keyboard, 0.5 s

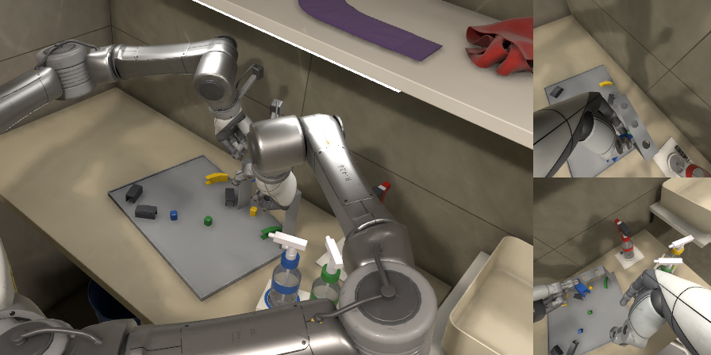R 38 679 805, -55 66 51, 79 61 6, 26, tips 14 22 134, 16 80 136, 7 47 80, -11 43 71. L 60 738 977, 66 70 -29, 37 -63 -69, 0, tips 17 -40 134, 17 -61 135, 7 -49 68, -11 -46 61. Base. Camera 976, 6 63 78, 99 -10 0

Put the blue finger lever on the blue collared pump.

R> d33 f25 w92 i1 e17 j2 x10 thumb 1 6 0 index 0 -4 -1 middle 1 0 0 ring 1 0 0 L> d11 r18 s6 i4 e9 l5 thumb 0 3 2 index 0 -3 2
